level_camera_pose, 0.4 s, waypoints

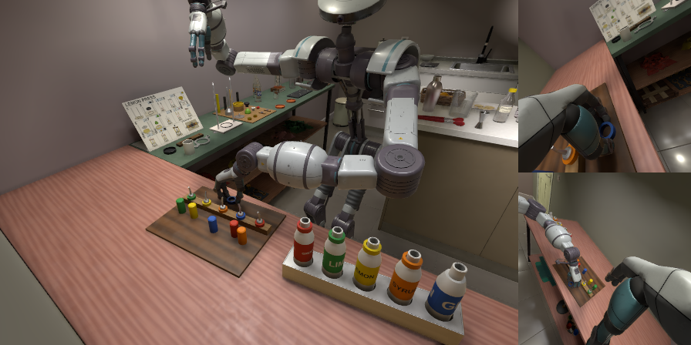R -228 161 1161, 0 100 0, -11 0 -99, 119, tips 21 -14 152, 30 130 154, 6 130 155. L -139 647 872, 0 100 0, 90 0 -44, 34, tips 21 -29 153, 34 -84 155, 9 -84 155. Base. Camera 677, -2 52 85, 100 4 0
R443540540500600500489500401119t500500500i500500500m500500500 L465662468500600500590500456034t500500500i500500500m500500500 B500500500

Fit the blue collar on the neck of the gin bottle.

L467656467500600500590500457017t502485497i499505498m499505498
